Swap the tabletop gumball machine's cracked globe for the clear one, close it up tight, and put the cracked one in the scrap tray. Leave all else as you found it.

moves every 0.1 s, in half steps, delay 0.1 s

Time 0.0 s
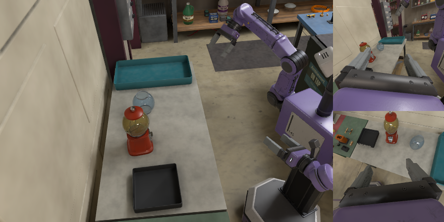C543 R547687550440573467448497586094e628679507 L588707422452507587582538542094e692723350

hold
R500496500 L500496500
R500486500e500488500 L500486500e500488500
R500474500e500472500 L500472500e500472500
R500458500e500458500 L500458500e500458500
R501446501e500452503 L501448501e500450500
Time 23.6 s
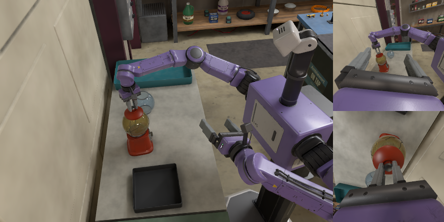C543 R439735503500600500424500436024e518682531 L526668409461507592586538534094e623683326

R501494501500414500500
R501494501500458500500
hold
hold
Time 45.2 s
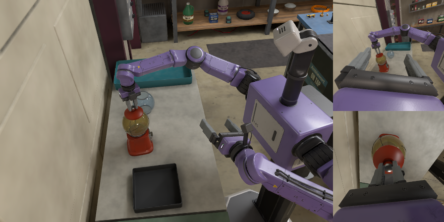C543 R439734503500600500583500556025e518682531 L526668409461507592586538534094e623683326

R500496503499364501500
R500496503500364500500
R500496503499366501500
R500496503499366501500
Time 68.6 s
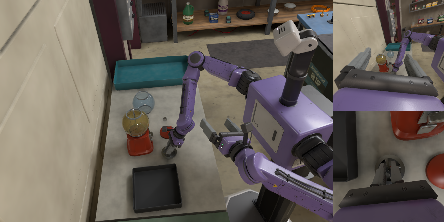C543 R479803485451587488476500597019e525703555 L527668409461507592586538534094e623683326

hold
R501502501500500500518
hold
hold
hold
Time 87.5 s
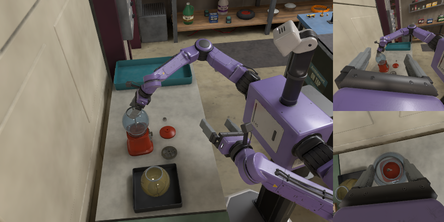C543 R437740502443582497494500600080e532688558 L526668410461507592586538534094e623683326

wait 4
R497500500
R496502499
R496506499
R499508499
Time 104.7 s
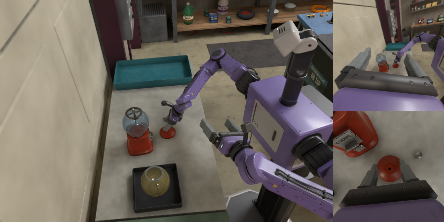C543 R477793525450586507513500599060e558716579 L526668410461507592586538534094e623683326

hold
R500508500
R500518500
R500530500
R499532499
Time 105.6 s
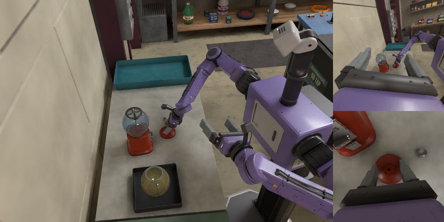C543 R477800525451587507513500599060e552712577 L526668409461507592586538534094e623683326

hold
R500500500500500500460
R500500500500500500460
R500498500500500500460
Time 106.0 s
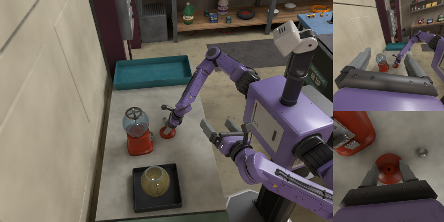C543 R477800525451587507513500599043e552712577 L527668410461507592586538534094e623683326

R500500500500500500466
hold
R500492500
R500482500
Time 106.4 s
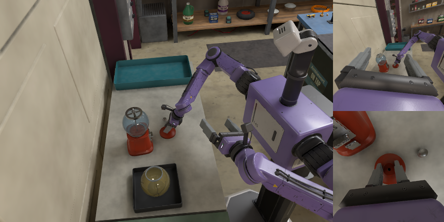C543 R477800525451587506513500599034e552712577 L527668410461507592586538534094e623683326

R500464500
R500450500
R500446500
R500454500
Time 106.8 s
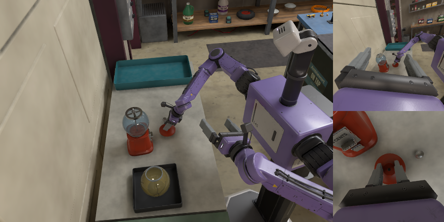C543 R477794525451587506513500599034e556715579 L526668409461507592586538534094e623683326

R500472500
hold
hold
hold
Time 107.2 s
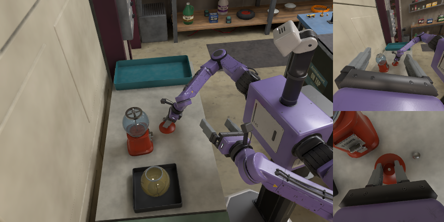C543 R477789525451587507513500599034e560718580 L526668409461507592586538534094e623683326

hold
R500480500500498500500
R500454500500496500500
R497418497500494500500
R494394494
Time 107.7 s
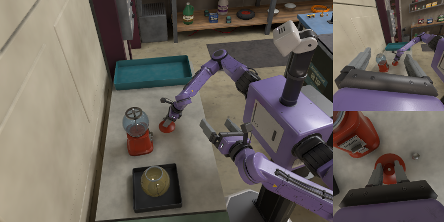C543 R477786525451587506512500599034e561719580 L526668410461507592586538534094e623683326

R490378493501494501500
R484372490501494501500
R479372488500494500500
R472372483500494500500
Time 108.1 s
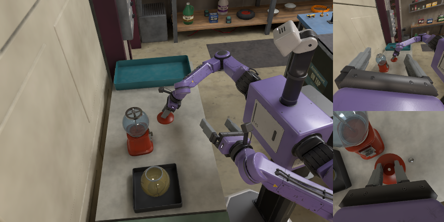C543 R475766524450587504508500600034e563719580 L527668410461507592586538534094e623683326

R464374479500494500500
R459378474499494501500
R449384469499494501500
R437392464499494501500
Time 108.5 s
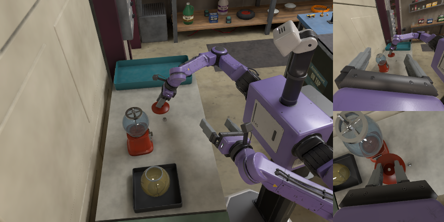C543 R469743521450587502504500600034e555710578 L527668410461507592586538534094e623683326

R423406456501494501500
R412424450501494501500
R402452443501494501500
R398478442499494501500
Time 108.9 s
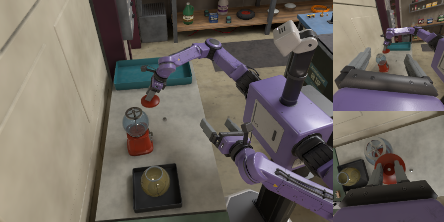C543 R456726513450587501501499600034e543693570 L527668410461507592586538534094e623683326

R407510449499494501500
R427532460499494501500
R456540476500494503500
R479536490500494503500
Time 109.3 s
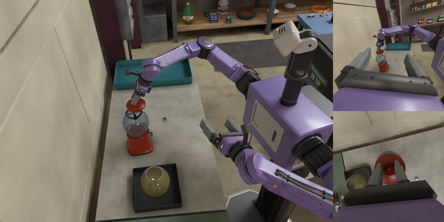C543 R440725504451587499497500600034e532685557 L526668409461507592586538534094e623683326

R494524500
hold
hold
hold
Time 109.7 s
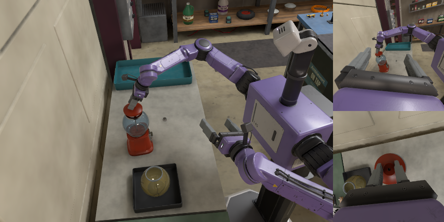C543 R437730502450586497494500600034e530686556 L527668410461507592586538534094e623683326

hold
hold
R501500501
hold
hold
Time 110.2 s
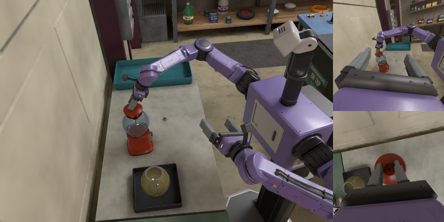C543 R437730502450586497494500600034e530686556 L526668410461507592586538534094e623683326

hold
R500500500
hold
R500504500
R500510500
R500520500
R501528501
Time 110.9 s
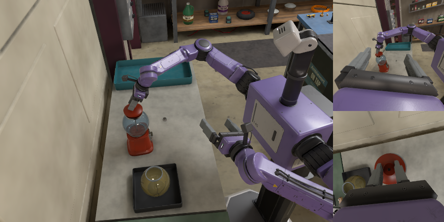C543 R437731502450586498495500600034e530687556 L527668410461507592586538534094e623683326

R501528501
R500524500
R501514499
hold
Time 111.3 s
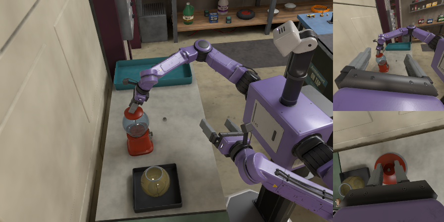C543 R437736502450586497495500600034e530688557 L526668410461507592586538534094e623683326

hold
hold
hold
R500504500500500500518
hold
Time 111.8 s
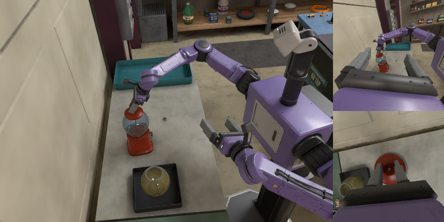C543 R437736502449586497495500600034e530689557 L527668409461507592586538534094e623683326

hold
hold
R500488500500494497500
R501470499504484493500
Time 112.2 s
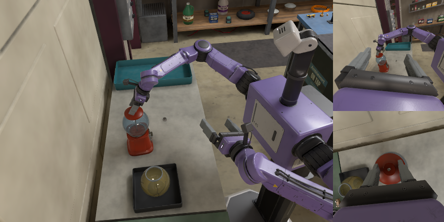C543 R437737502450586497495500600052e530689557 L527668409461507592586538534094e623683326

R511450514507476490500
R534440542510472487500
R555452573508470486497
R569482590508470486497
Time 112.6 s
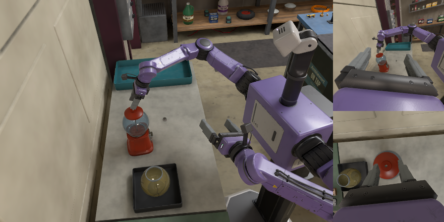C543 R440728506456590495480496598052e531687558 L526668409461507592586538534094e623683326

R572524595508470486500
R566560590508472486500
R559584580510472484500
R553598572510470484500
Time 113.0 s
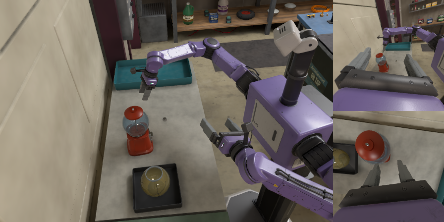C543 R453732523464593491462494592049e542693569 L527668410461507592586538534094e623683326

R552604567511470486500
R550608563510470487500
R547610560508472486500
R544612557508472486500
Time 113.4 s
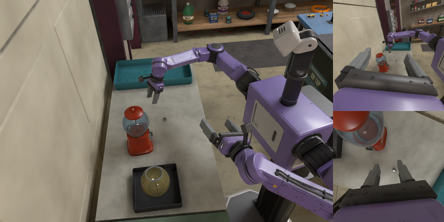C543 R462751535474596491444493583049e550705576 L527668409461507592586538534094e623683326

R542614555510472484500
R540616550511470486500
R536616546510470487500
R533618541510472487500
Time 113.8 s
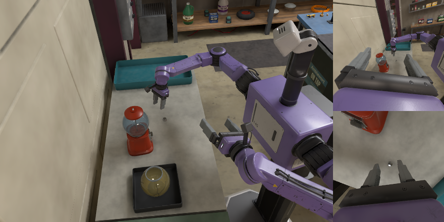C543 R469772545485599493429494571049e555713578 L527668410461507592586538534094e623683326

R527612535508472486500
R522600527508472486500
R514578517508470489500
R510556510508470489500
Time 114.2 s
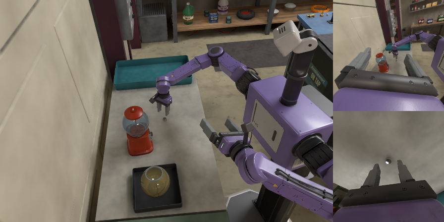C543 R474792551495600496418498556049e554712578 L527668410461507592586538534094e623683326

R504534504507476490500
R501516501
hold
hold
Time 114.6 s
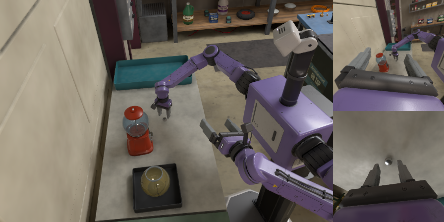C543 R475798551500600500411500545049e547708575 L526668409461507592586538534094e623683326

hold
R501510499
R501524499
R501536499
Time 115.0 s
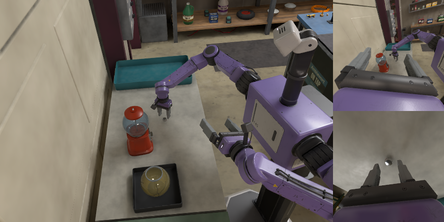C543 R475799551500600500411500545049e547708575 L527668410461507592586538534094e623683326

R500542500
R500536500
R501526501
R500512500
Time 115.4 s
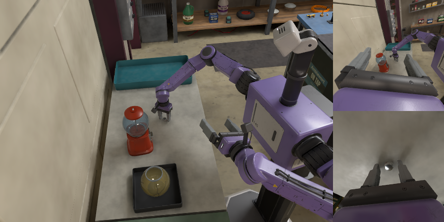C543 R475806551500600500411500545049e544707572 L526668409461507592586538534094e623683326

hold
hold
hold
R500500500500500500460
R500500500500500500460
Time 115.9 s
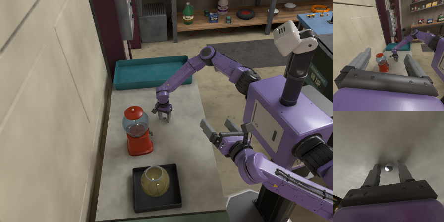C543 R475807551500600500411500545049e543707572 L527668409461507592586538534094e623683326

R500500500500500500460
R501500501500500500490
R501494501500492500490
R500488500500476500490
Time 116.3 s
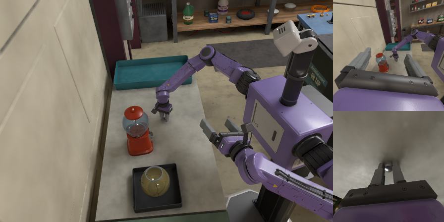C543 R475807551500600500411500545025e543707572 L527668409461507592586538534094e623683326

R500472500500462500500
R501456499500454500500
R501448499500454500500
R501450499500454500500
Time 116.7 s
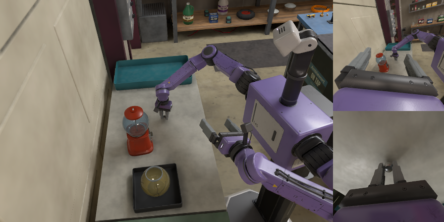C543 R475802551500600500403500523025e545707573 L526668410461507592586538534094e623683326

R500464500500464500500
R500482500501478499500
hold
R500500500
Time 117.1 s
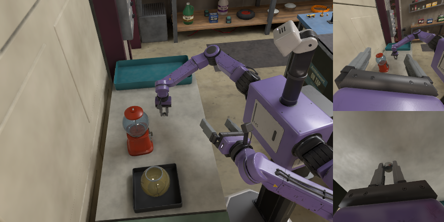C543 R475796551500600500400500503025e549708575 L527668410461507592586538534094e623683326

hold
hold
R500478497499488501500
R497456494499474501500
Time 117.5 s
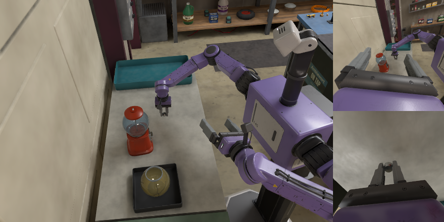C543 R475796551500600500400500503025e548708575 L527668410461507592586538534094e623683326

R490422485500464500500
R483400475501460499500
R473384462500460500500
R468382455500460500500
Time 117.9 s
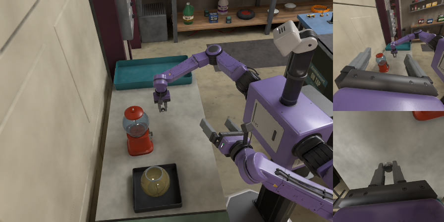C543 R473782548500600500402500481025e550708576 L527668410461507592586538534094e623683326

R463384450500462500500
R461386445500462500500
R460390441500462500500e453438460
R457392438500462500500
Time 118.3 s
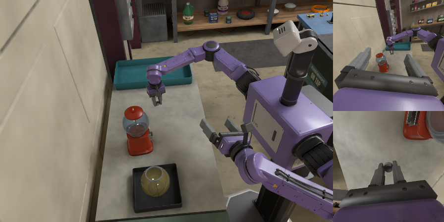C543 R466761539500600500409500458025e545699572 L527668410461507592586538534094e623683326

R454398435500462500500
R450400431500462500500
R447406426500462500500
R445412421500462500500
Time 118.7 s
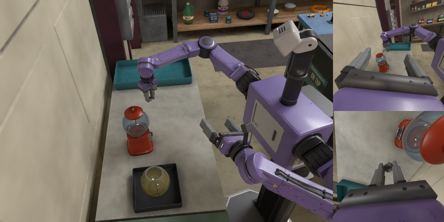C543 R458742528500600500422500437025e536687563 L527668410461507592586538534094e623683326

R440428416500462503500
R437446413500462503500
R440478416499462501500
R447502426500462500500
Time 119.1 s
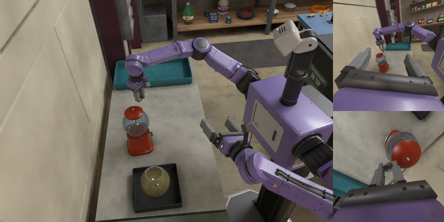C543 R447729512500600500440500420025e526679546 L527668409461507592586538534094e623683326

R460518447500462500500
R474518466500464503500
R489512486499474501500
R497506497
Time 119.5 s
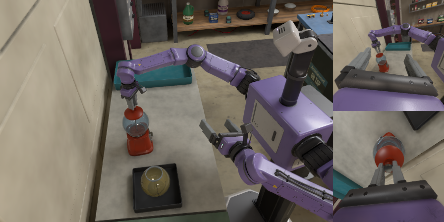C543 R440732502500600500460500408025e519680532 L526668409461507592586538534094e623683326

hold
hold
hold
hold
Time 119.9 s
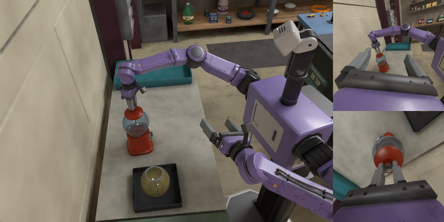C543 R440732502500600499463500407025e519681531 L527668410461507592586538534094e623683326

hold
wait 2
R499500499
hold
R499506499
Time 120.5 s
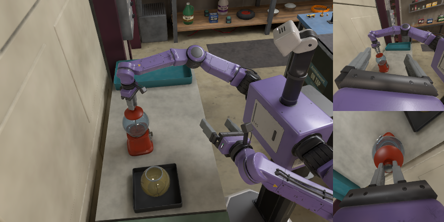C543 R440732502500600500463500407025e519681531 L527668410461507592586538534094e623683326

R499512501
R499516501
R500514500501508501500
R500508500500546500500
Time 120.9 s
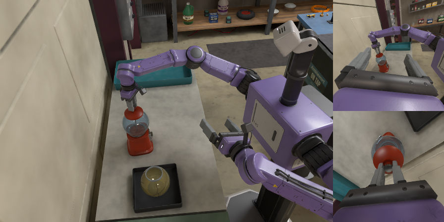C543 R439734502500600500462500407025e518682531 L527668409461507592586538534094e623683326

R499502499500590500500
R497502500500622500500
R497502500500632500500
R497502500500632500500
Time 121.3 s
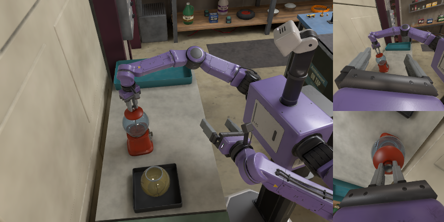C543 R439735502500600500419500441025e518682531 L527668409461507592586538534094e623683326

R497502503500632500500
R497502503499634501500
R497502503499634501500
R497502503500634500500
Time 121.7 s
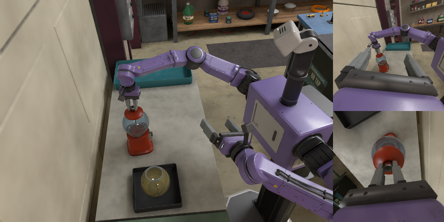C543 R439735502500600500402500520025e518682531 L527668409461507592586538534094e623683326

R499502504500632500500
R499502504500632500500
R499502504500634500500
R500502506499634501500
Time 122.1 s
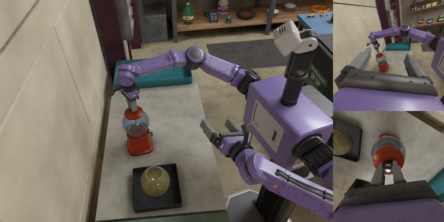C543 R439735502500600500449500586025e518683531 L527668409461507592586538534094e623683326

R500502506499634501500
R500502506500632500500
R501502504499634499500
R501502504499634499500
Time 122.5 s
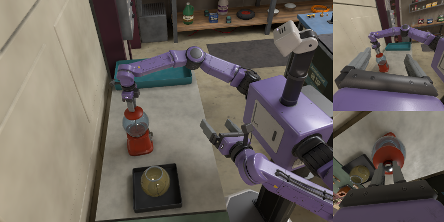C543 R439735503500600500529500596025e518683532 L527668409461507592586538534094e623683326

R501500504499634499500
R503500503499632499500
R503500503499632501500
R503498503500634500500
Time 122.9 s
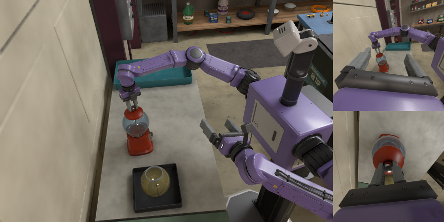C543 R439735503500600500591500542025e518683532 L526668409461507592586538534094e623683326

R503498503500634500500
R504498501499634501500
R504496501499634501500
R503496500500634500500
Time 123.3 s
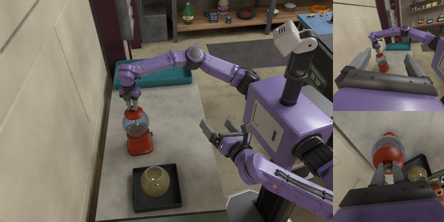C543 R439735503500600500592500461025e518684533 L526668409461507592586538534094e623683326

R503494500500632500500
R503494500500632500500
R503494500499626501500
R501494501499588501500
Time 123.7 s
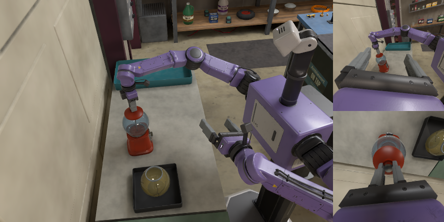C543 R439735503500600500533500406025e518684533 L526668409461507592586538534094e623683326

hold
hold
R501492501500502500500
hold
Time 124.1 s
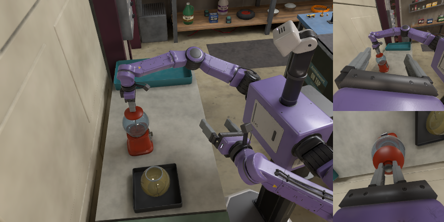C543 R439735503500600500505500400025e518684533 L526668409461507592586538534094e623683326

hold
R501494501499498501511
hold
hold
hold
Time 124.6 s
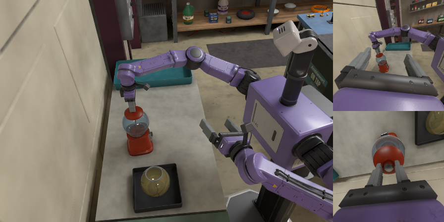C543 R439734503499600500505500400036e518684533 L527668409461507592586538534094e623683326

R499500499501492499500
R499500499501454499500
R501500499500410500500
R501502499500378500500
